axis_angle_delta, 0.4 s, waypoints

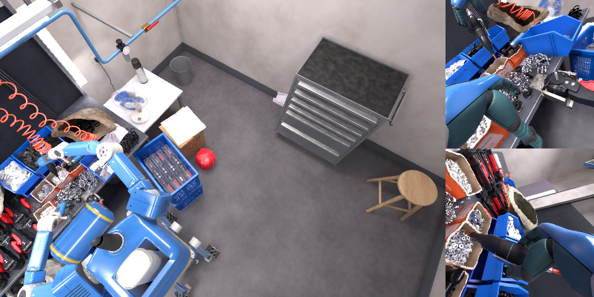R 818 -23 232, 59 5 -81, 29 92 27, 35, tips 15 19 124, 21 70 125, 4 68 125. L 556 114 72, -10 -12 -99, -91 42 4, 96, tips 15 12 123, 21 -106 124, 4 -106 126. Base. Camera -360 -236 1559, 25 -33 -91, -81 -59 -1

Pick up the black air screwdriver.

right position: -0.1 0.0 0.3; rotation: -0.16 0.97 0.16 0.2; gripper: 2.1; thumb: 0.2 2.3 -0.5; index: -0.1 -1.5 -0.4; middle: 0.0 -0.7 -0.2
left position: -0.1 0.0 0.1; rotation: 0.71 -0.66 -0.25 0.9; thumb: 0.0 0.0 0.1; index: 0.0 -0.1 0.0; middle: -0.1 0.0 0.0
base: 0.0 0.0 0.0
